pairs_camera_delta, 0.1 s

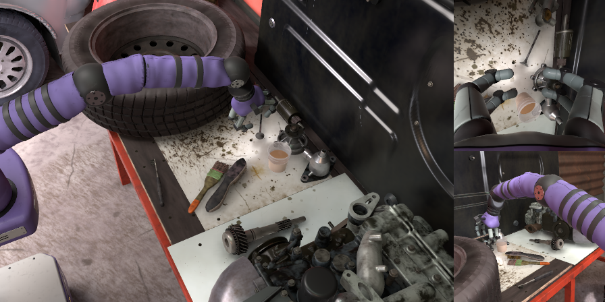R 86 -97 1374, 27 38 89, 83 -55 -1, 42, tips 18 -30 131, 18 28 130, -18 28 130, -18 -28 130. Camera 1779, 0 -68 -74

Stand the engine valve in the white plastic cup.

position x=-5 y=-3 z=+12 rotation rx=+4.5 ry=+2.5 rz=+7.2 grip=+1 thumb thumb_x=+0 thumb_y=+1 thumb_z=-1 index index_x=+0 index_y=+1 index_z=+0 middle middle_x=+0 middle_y=+1 middle_z=+0 ring ring_x=+0 ring_y=-1 ring_z=+0
